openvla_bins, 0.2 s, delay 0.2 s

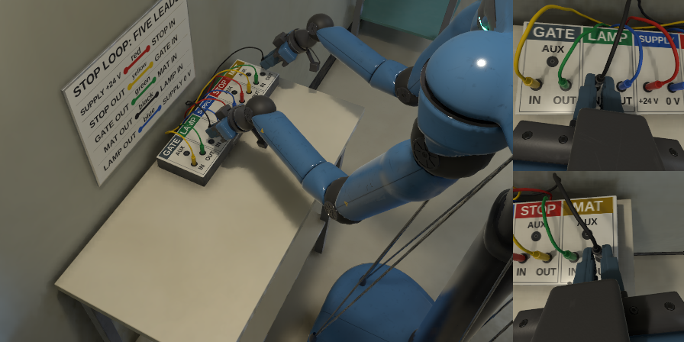R 31 -329 1607, -64 28 72, 33 -74 58, 11. L -115 -109 1430, -56 14 82, 58 -64 51, 11. Base. Camera 1156, 1 -62 -79

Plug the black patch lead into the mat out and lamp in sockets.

127 132 132 128 128 128 0 128 132 133 129 128 128 0 128 128 128
